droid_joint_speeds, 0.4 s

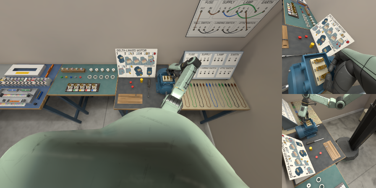R joints 15 40 64 33 -91 -67, 735 -58 188, -2 -3 -100, 56 83 -4, 1, tips 23 41 129, 25 70 131, 8 53 87, -14 50 77. Torso joints 752. Base. Camera 92 20 914, 46 15 -88, 31 -95 0

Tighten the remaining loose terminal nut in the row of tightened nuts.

[0.00, 0.00, 0.00, 0.00, 0.00, 0.00, 1.00, -0.032, 0.014, 0.000, 0.028, -0.014, 0.000, 0.000, 0.000, 0.000, 0.000, 0.000, 0.000, 0.000, 0.000, 0.000, 0.000]
